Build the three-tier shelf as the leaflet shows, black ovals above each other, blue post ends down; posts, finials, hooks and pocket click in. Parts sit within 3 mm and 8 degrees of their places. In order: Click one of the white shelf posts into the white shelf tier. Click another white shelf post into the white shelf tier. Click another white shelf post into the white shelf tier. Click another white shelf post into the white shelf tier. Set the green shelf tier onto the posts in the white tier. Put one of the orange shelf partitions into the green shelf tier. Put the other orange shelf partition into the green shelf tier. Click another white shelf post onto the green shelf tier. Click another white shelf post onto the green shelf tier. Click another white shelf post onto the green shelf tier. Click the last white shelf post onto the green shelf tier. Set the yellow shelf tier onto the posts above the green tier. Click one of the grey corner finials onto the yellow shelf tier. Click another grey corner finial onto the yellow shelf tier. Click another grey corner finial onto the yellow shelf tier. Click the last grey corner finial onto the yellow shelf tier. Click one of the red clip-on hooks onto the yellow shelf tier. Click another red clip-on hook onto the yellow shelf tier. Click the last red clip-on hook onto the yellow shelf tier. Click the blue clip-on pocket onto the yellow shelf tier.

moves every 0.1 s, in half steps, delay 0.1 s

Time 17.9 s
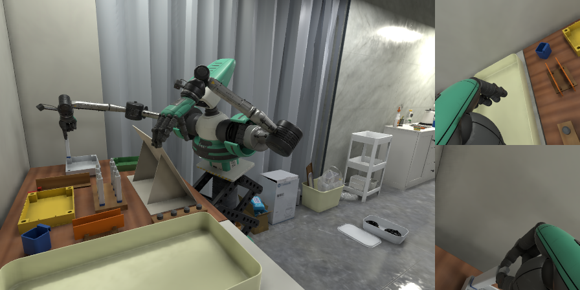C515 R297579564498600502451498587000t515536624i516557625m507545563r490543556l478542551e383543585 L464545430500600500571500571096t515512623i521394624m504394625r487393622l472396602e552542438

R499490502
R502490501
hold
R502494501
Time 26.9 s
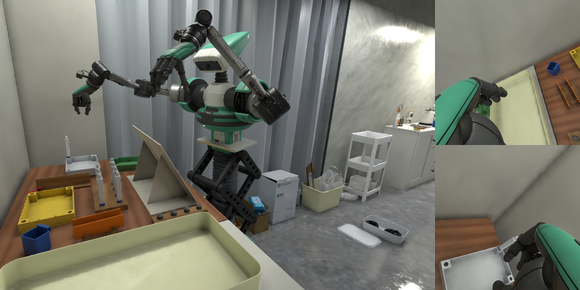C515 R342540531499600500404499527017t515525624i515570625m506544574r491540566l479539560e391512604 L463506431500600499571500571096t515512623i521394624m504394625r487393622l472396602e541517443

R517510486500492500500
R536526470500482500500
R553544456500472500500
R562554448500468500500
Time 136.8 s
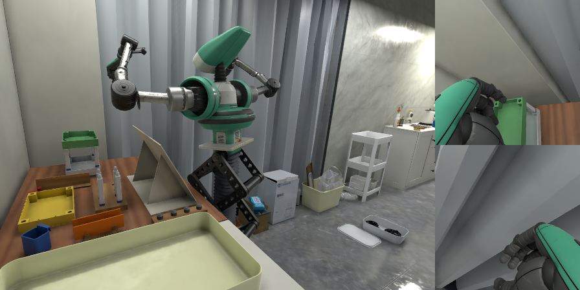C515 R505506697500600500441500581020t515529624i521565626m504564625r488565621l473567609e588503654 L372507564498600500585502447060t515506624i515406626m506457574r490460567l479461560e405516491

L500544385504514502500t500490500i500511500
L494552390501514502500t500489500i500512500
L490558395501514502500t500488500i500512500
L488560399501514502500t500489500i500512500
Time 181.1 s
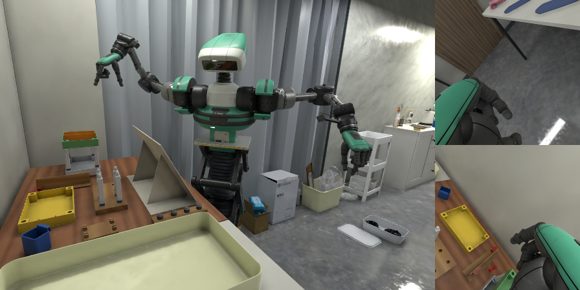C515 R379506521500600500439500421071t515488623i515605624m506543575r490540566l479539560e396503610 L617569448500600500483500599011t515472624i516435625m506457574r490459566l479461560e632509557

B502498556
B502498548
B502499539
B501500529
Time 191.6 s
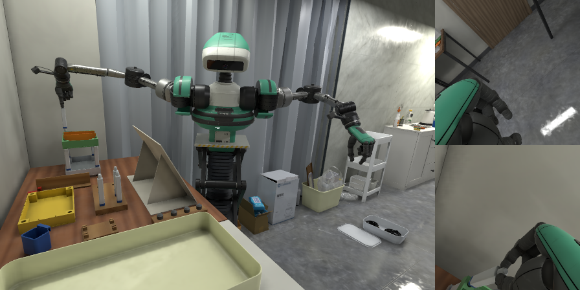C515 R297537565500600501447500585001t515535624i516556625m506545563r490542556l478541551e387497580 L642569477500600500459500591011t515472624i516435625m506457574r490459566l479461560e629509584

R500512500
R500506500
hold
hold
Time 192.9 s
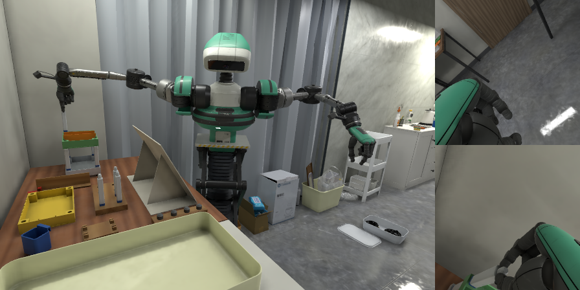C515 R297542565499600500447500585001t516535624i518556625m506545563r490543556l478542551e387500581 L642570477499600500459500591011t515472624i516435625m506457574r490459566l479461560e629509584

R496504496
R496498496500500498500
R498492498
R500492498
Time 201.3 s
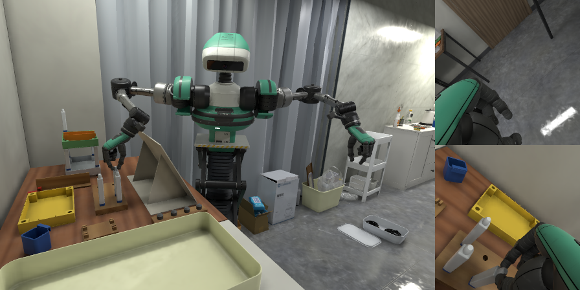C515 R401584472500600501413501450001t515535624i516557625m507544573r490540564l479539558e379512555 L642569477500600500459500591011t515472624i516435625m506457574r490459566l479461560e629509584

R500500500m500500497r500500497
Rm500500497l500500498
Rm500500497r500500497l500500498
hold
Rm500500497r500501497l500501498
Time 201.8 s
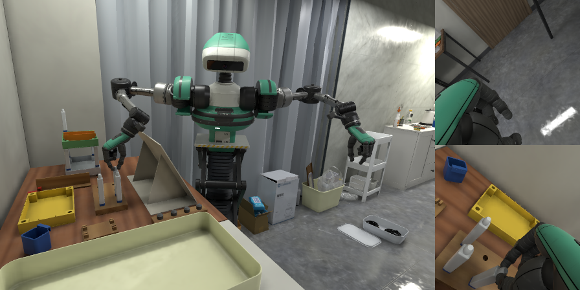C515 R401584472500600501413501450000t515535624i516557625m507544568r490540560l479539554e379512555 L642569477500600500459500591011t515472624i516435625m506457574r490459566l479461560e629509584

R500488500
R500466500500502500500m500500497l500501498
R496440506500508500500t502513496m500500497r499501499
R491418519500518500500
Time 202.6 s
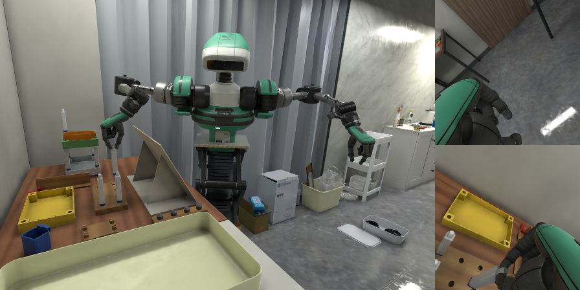C515 R396563480500600500405500469000t515535624i516557625m507545563r490542557l478541551e380509562 L642569477500600500459500591011t515472624i516435625m506457574r490459566l479461560e629509584

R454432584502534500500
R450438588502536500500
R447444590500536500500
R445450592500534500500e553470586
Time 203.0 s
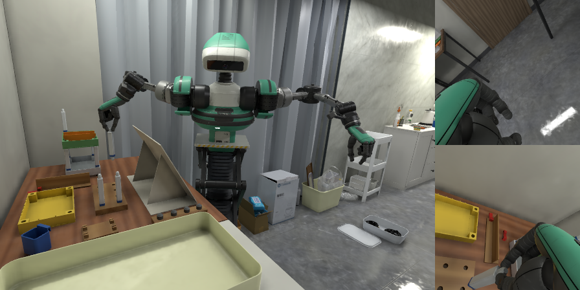C515 R388551495500600500401501489001t515535624i516557625m507545563r490542556l478541551e385503578 L641569477500600500459500591011t515472624i516435625m506457574r490459566l479461560e629509584

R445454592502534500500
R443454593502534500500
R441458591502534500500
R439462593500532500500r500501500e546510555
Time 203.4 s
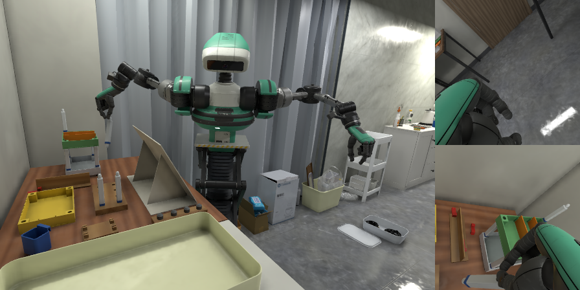C515 R376540515501600500401501516000t516540623i517551623m507545563r490542556l478541551e396498595 L642569477500600500459500591011t515472624i516435625m506457574r490459566l479461560e629509584

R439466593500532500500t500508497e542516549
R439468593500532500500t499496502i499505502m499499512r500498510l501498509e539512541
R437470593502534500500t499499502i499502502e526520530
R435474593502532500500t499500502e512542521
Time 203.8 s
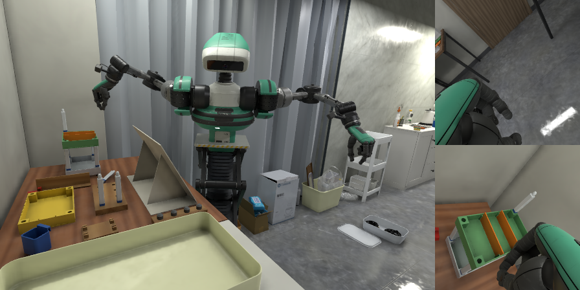C515 R363533534501600499407501538000t515539623i517553624m506544568r490541561l479540555e405500606 L641569477500600500459500591011t515472624i516435625m506457574r490459566l479461560e629509584

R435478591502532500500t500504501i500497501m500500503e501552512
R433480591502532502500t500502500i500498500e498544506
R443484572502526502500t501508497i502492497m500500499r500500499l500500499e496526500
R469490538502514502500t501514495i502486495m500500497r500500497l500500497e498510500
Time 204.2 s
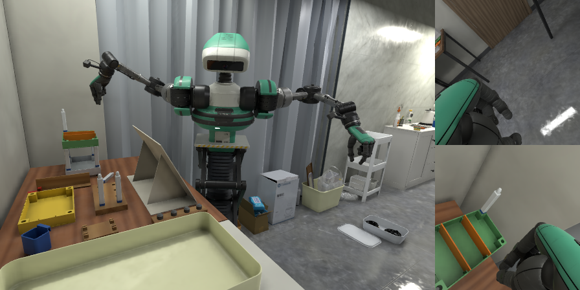C515 R351529550501600499417502555000t515540625i516553626m506544574r490540566l479539560e407509609 L641569477499600500459500591011t515472624i516435625m506457574r490459566l479461560e629510584

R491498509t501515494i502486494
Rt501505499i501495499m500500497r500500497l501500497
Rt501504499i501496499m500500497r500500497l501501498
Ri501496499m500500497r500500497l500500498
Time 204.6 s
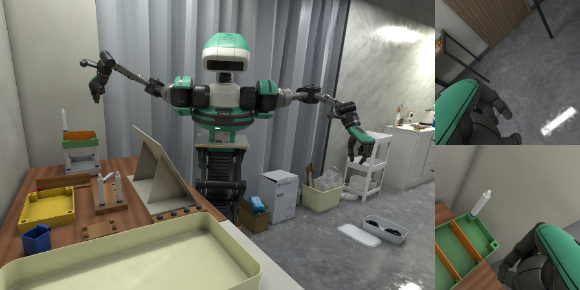C515 R347528555501600500420501560000t515542624i517552625m506544571r490540563l479539557e406510609 L642569477500600500459500591011t515472624i516435625m506457574r490459566l479461560e629509584

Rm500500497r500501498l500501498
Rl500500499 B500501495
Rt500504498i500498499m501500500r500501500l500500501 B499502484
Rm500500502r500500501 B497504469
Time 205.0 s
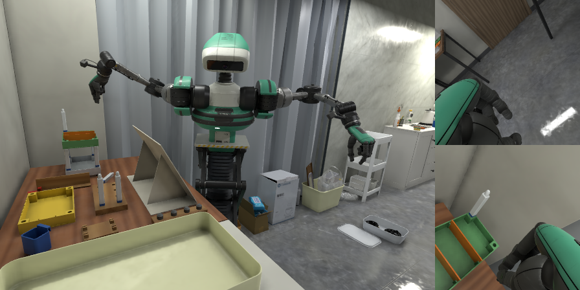C515 R347528556500600500421500561000t515540625i517551626m506544568r490541560l479540554e407510610 L641569476500600500460500592011t515472624i516435625m506457574r490459566l479461560e629509583

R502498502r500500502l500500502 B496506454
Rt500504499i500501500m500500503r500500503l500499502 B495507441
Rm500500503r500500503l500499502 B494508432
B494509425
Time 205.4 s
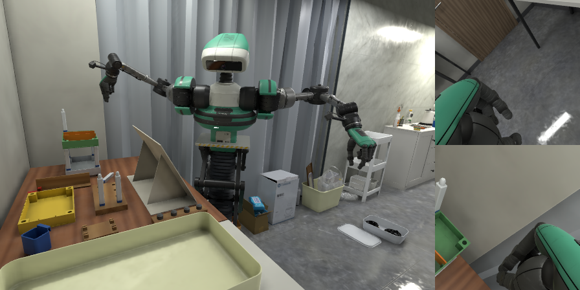C515 R351528580500600500430500571000t514538625i517550625m506544571r490541563l478539557e415510622 L630569460500600500473500596011t515472624i516435625m506457574r490459566l479461560e633509570

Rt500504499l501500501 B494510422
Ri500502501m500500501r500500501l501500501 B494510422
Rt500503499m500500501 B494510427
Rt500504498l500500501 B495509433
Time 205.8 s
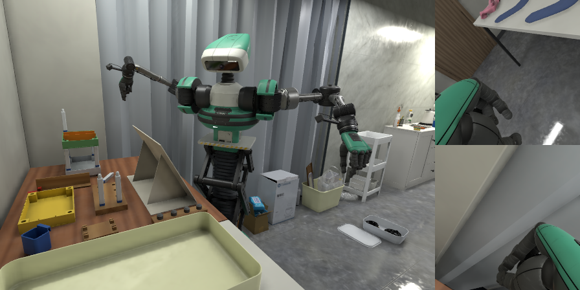C515 R362528616500600500447500585000t514539625i517551625m506544573r490541564l479539558e434510643 L610569439500600500494500600011t515472624i516435625m506457574r490459566l479461560e635509546

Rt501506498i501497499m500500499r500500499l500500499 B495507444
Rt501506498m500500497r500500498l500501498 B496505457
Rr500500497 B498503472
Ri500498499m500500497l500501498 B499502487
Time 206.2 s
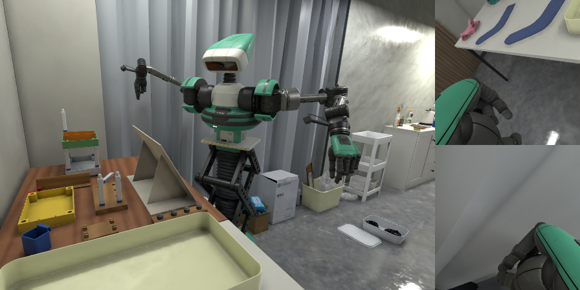C515 R374527636500600500459500591000t514540624i518551625m506544572r490541564l479539558e451510656 L595569427500600500508500600011t515472624i516435625m506457574r490459566l479461560e634509527

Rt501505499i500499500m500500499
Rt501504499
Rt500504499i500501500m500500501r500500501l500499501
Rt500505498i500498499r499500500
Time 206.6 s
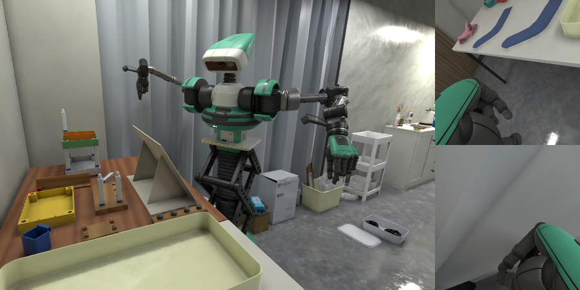C515 R376528640500600500461500592000t514540624i518551626m506544570r490541562l479540556e454510657 L592569426500600500510500599011t515472624i516435625m506457574r490459566l479461560e634509524

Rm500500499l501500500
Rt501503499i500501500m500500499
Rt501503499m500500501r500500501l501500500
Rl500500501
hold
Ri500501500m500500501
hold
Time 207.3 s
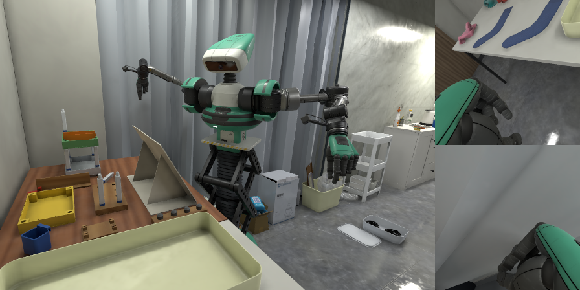C515 R376528640500600500461500592000t514539624i518550625m506544571r490541563l479540557e454510657 L592569426500600500510500600011t515472624i516435625m506457574r490459566l479461560e634509524

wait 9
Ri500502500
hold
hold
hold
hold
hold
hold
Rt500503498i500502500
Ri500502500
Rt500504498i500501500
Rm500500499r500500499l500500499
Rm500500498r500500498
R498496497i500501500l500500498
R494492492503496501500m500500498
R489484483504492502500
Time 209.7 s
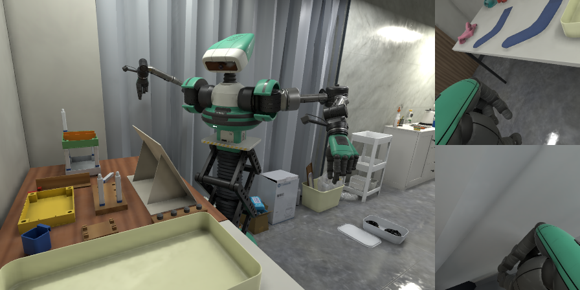C515 R375527639500600500461500592000t514539623i518550625m506544570r490541562l478540556e454510657 L592569426500600500510500600011t515472624i516435625m506457574r490459566l479461560e634509524

R485476474507488503500
R481468465508484504500r500501499e483472492
R477464455511480505500e479464490
R473460443513476505500e471462486
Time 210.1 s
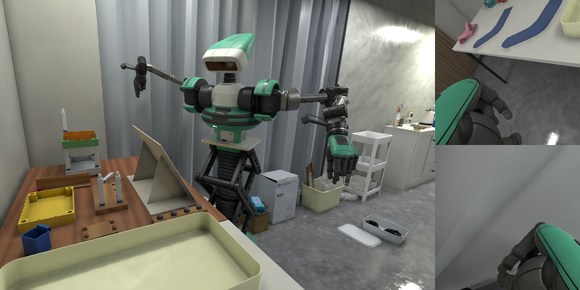C515 R373523635498600504454496589000t514539623i518550625m506544569r490541561l478540555e451507656 L592569426500600500510500600011t515472624i516435625m506457574r490459566l479461560e634509524

R472460430513472505500e463460481
R470462416515468504500e458460478
R469464405514462503500e455458473
R472470391516458502500e449458467
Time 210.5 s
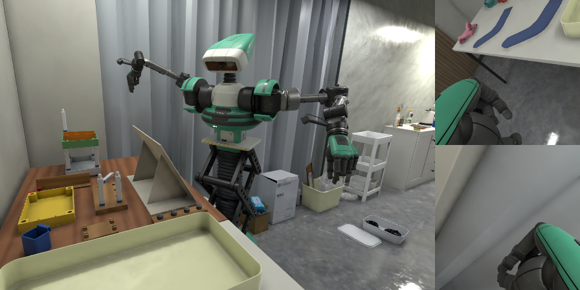C515 R368516624494599512441487580000t514539623i518550625m506544569r490542560l478540555e444498653 L592569426500600500510500600011t515472624i516435625m506457574r490459566l479461560e634509524

R476476379514456500500e445462462
R481486368514452500500e441466456
R487500359514448495500e439472452
R497512352512446492500e435478447
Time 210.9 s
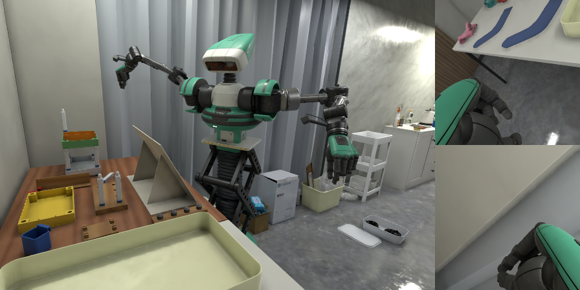C515 R362510602489597520420480557000t514539623i518550625m506544569r490542560l478540555e432490645 L592569426500600500510500600011t515472624i516435625m506457574r490459566l479461560e634510524

R506526349509444489500e433488444
R518538348508442487500e435498443
R527548351504442485500e435510443
R539558358501444480500e437520443
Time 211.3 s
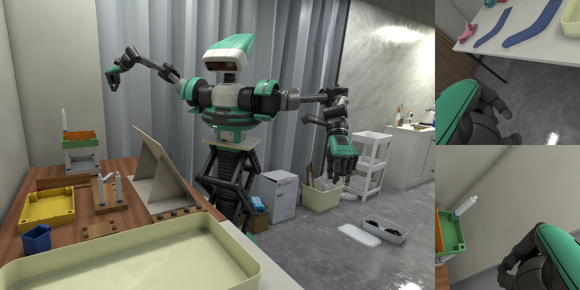C515 R363515568487596525403483516000t514539623i518550625m506544569r490542560l478540555e419487633 L592569426500600500510500600011t515472624i516435625m506457574r490459566l479461560e634509524

R550566367499444477500i500502500
R558570379496446473500i500502500
R562570392493448471500i500502500e450554454
R565570407489452469500i500502500e456566464
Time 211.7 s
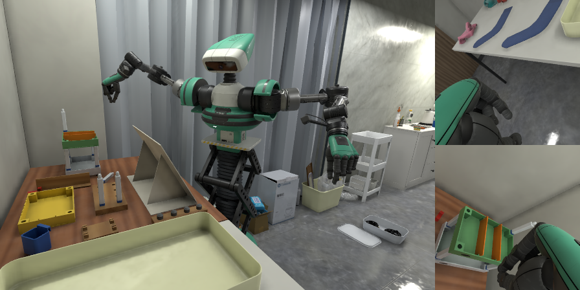C515 R371526544492597522402496483000t514539623i518550625m506544569r490542560l478540555e407492621 L592569426500600500510500600011t515472624i516435625m506457574r490459566l479461560e634510524

R568566422486458468500i500502500e463578474
R564562437483462468500i500502500e472584480
R557554452480468467500i500502500e480586489
R550548466480474467500i500502500e491586501
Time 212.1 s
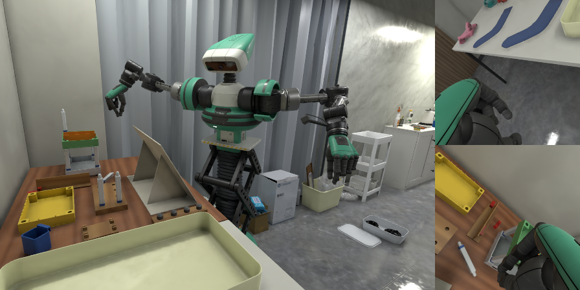C515 R387541525509599515415515450000t514539623i518550625m506544569r490542560l478540555e399505615 L592569426500600500510500600011t515472624i516435625m506457574r490459566l479461560e634510524

R541544479479480469500i500502500e500586510
R531538489475486471500i500502500e511586519
R514532500469498473500i500502500e525584534
R496524505463510474500i500502500e539590546
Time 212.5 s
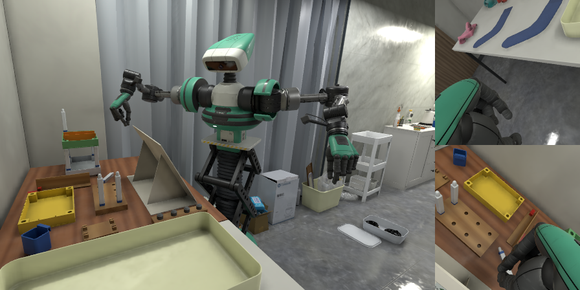C515 R396550519529596503428524435000t514539623i518550625m506544569r490542560l478540555e399522617 L592569426500600500510500600011t515472624i516435625m506457574r490459566l479461560e634509524

R481512511458522478500i500502500e551586555
R466506521457532483500t500503499i500502500e561580555
R456504535459538486500i500502500e571566558
R449502546464540490500i500502500e576556555
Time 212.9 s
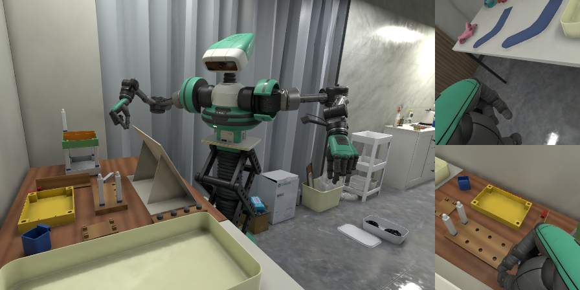C515 R394553520542587473423518439000t514539623i519550625m506544569r490542560l478540555e409539627 L592569426500600500510500600011t515472624i516435625m506457574r490459566l479461560e634509524

R447500558471540493500i500502500e576542552
R448500566476538497500i500502500e577532549
R450500573478538500500i500502500e579524545
R452500576482536502500i500502500e577516542
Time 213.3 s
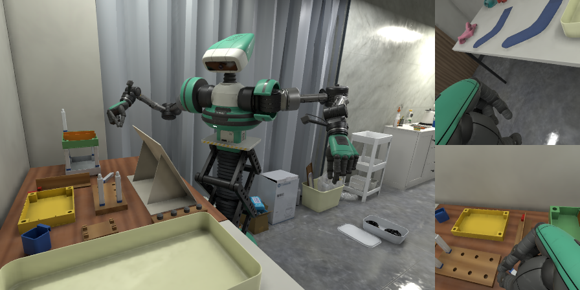C515 R383553530534575444409511459000t514539623i519550625m506544569r490542560l478540555e424548638 L592569426500600500510500600011t515472624i516435625m506457574r490459566l479461560e634509524

R458498577486534505500i500502500e572508535
R464498575491530504500i500502500e565502531
R471494571492528506500i500502500e561500526
R476496565493524504500i500502500e553496522
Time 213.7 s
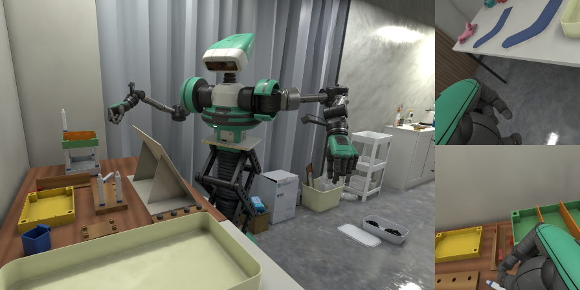C515 R373552545517569430402505481000t514539623i519550625m506544569r490542560l478540555e439550645 L592569426500600500510500600011t515472624i516435625m506457574r490459566l479461560e634509524

R482494556496520505500i500502500e544490519
R485496546498516504500i500502500e537492516
R489496534499512503500t501504499i500502500e526496509
R492496524499508503500i500502500e518498505
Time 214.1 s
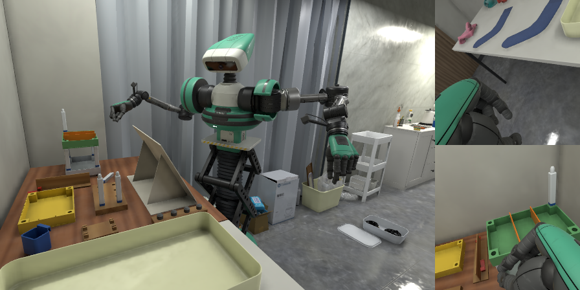C515 R369551556504567426400501496000t514539623i519550625m506544569r490542560l478540555e448549649 L592569426500600500510500600011t515472624i516435625m506457574r490459566l479461560e634509524

R496498512i500502500
Ri500502500
Ri500502500
Ri500502500
Ri500502500
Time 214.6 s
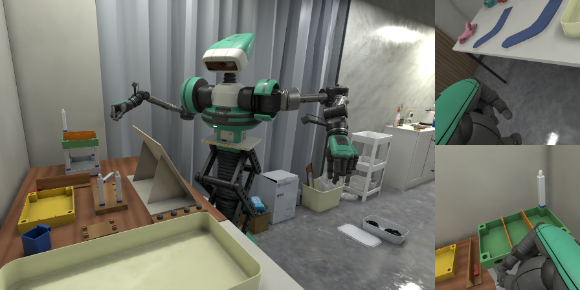C515 R367551559501567426400500499000t514539623i519550625m506544569r490542560l478540555e451549650 L592569426500600500510500600011t515472624i516435625m506457574r490459566l479461560e634509524

Ri500502500
R500522493t500499499i500506501r500500501e503522491
R502550484t500488500i499517502m500500503r500500502l501500502e509552474
R501580473t500479500i499526502m500500505e517568464
R501600466i497524500m500500505r500500502l500500502e519554468
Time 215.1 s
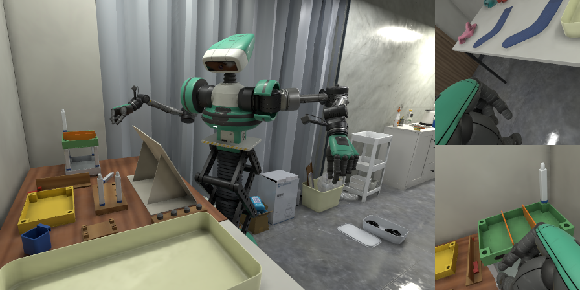C515 R368557557501567426400500499002t514533623i518558627m506544570r490541562l479540556e451554648 L592569426500600500510500600011t515472624i516435625m506457574r490459566l479461560e634510524

R501610463i497513498r500500502l500500502
R502614464t500497500i498503498r500500502
R502614464i499499499r500500502l500500502
R501614463t501501501
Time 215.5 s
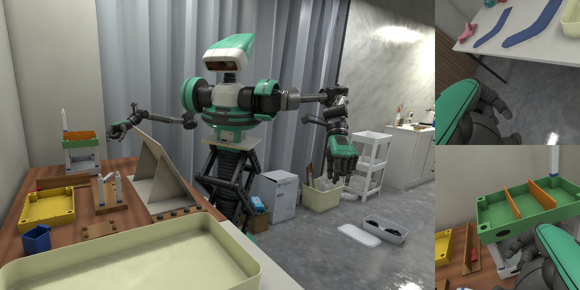C515 R368579550501567425400500499026t514518623i515575625m506544574r490541564l478540558e455562642 L592569426500600500510500600011t515472624i516435625m506457574r490459566l479461560e634509524

R501610463i500499500r500499501l501500501
R501608466t501502500i500498500r500499501
R503588472
R501564480t500501500
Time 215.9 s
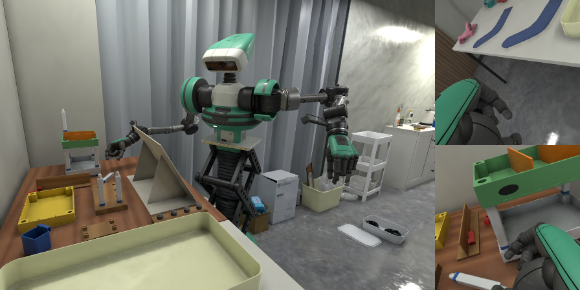C515 R368601543501566425400500499024t515520624i515574625m506544574r490541566l479539560e456569636 L592569426500600500510500600011t515472624i516435625m506457574r490459566l479461560e634509524

R500534490
R501514497501500502500t500501501i500499500
hold
Rt500501500
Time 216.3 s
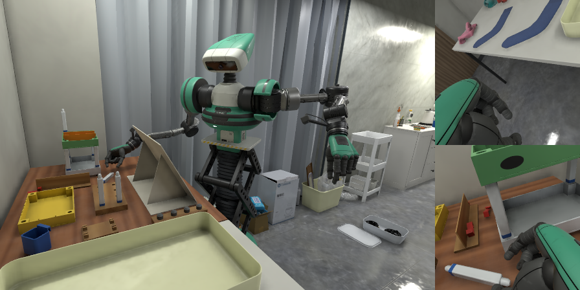C515 R368608541500567425400499499023t515521624i515573625m506544574r490540566l479540560e456572633 L592569426500600500510500600011t515472624i516435625m506457574r490459566l479461560e634509524

hold
hold
hold
R498498501
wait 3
R500512490
R499526481497500499500
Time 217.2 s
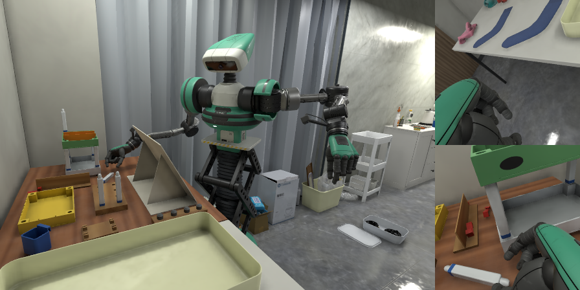C515 R368607541500567426400499499022t515521624i515573625m506544574r490540566l479540560e456572633 L592569426500600500510500600011t515472624i516435625m506457574r490459566l479461560e634509524

R500534476
R499532477497500499500
R500530478497500499500
R500526483
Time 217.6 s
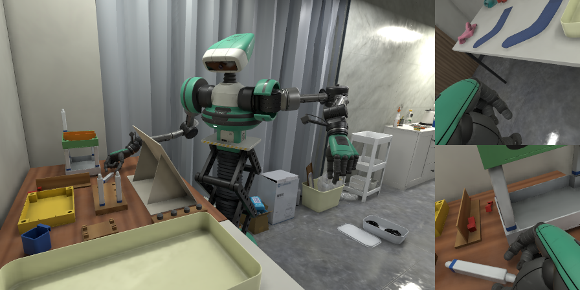C515 R368613537500566425400500499022t515521624i515573625m506544574r490540566l479540560e455575629 L592569426500600500510500600011t515472624i516435625m506457574r490459566l479461560e634509524

R500516490498500501500
hold
hold
R500500500t500502500i500497500
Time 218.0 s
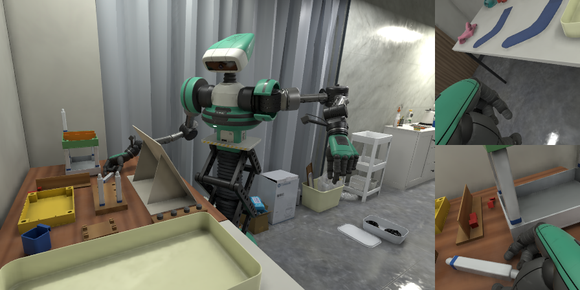C515 R367617534500565424400499499022t515521624i515573625m506544574r490540566l479539559e455577627 L592569426500600500510500600011t515472624i516435625m506457574r490459566l479461560e634509524

Rt500505500i500495500
hold
Rt500504500i500495500
Rt500504500i500495500
Rt500504500i500495500
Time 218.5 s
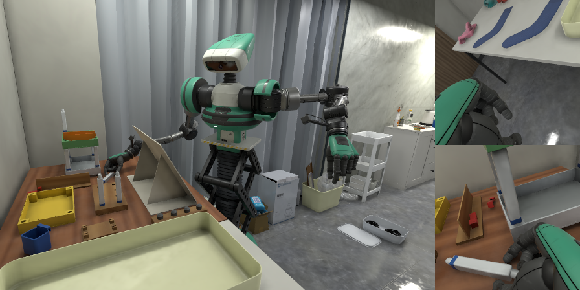C515 R368617534500565424400499499015t515526624i516568626m506544574r490540566l479539560e455577627 L592569426500600500510500600011t515472624i516435625m506457574r490459566l479461560e634509524

Rt500504500i500495500
Rt500504500i500494500
Rt500504500i500494500
Rt500502500i500498500
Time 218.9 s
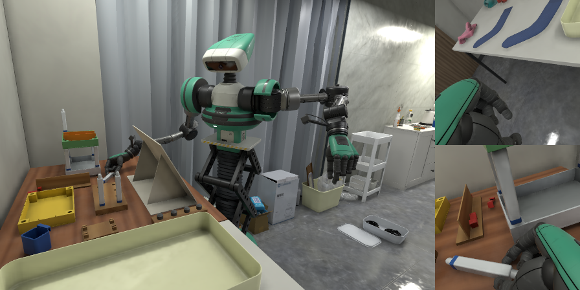C515 R367617534500565424400499499007t515530624i516562626m506544574r490540566l479539560e455577627 L592569426500600500510500600011t515472624i516435625m506457574r490459566l479461560e634509524

Rt500507498i501492497m500500499l500500499
Rt501513496i502487495m500500497r500500497l500500497
Rt501514495i502486494
Rt501515495i502486495m500500497r500500497
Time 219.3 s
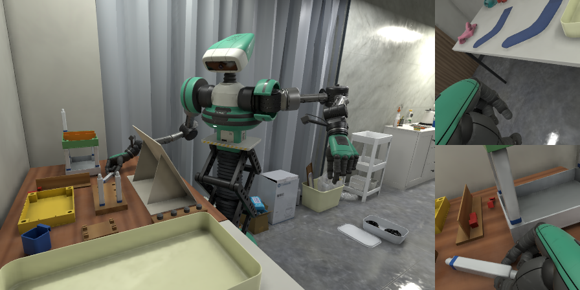C515 R367617534500565424400499499005t515531624i516559625m506544573r490540565l479540559e455577627 L592569426500600500510500600011t515472624i516435625m506457574r490459566l479461560e634509524

Rm500500497r500500497l501500498
Rm500500497l501501498
Rt501514496m500500497r500500497l501501498
Rt501509498i502491498m500500497r500500497l500500498
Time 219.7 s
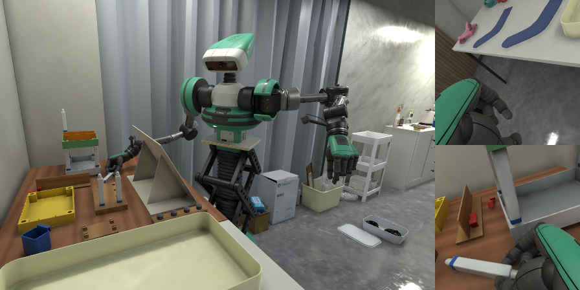C515 R368617534500565424400499499005t515532624i516560625m507544569r490540561l479540555e455577627 L592569426500600500510500600011t515472624i516435625m506457574r490459566l479461560e634509524

R501492504t501512497i502488496m500500497l500500498
R500476514t501510497i502490497m500500497r500501497l500500498
R499464523t501509498m500500497l500501498
R499458527i501491497m500500497
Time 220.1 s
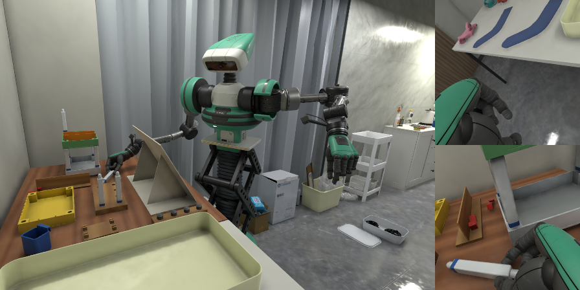C515 R368615536500565424400499499005t515532624i516560626m507544566r490540558l479540553e455576628 L592569426500600500510500600011t515472624i516435625m506457574r490459566l479461560e634509524

R501458526m500501498r499501499l500501499
R500462522t501510497e505484521
R498474516e502490513
R498488508r500502499
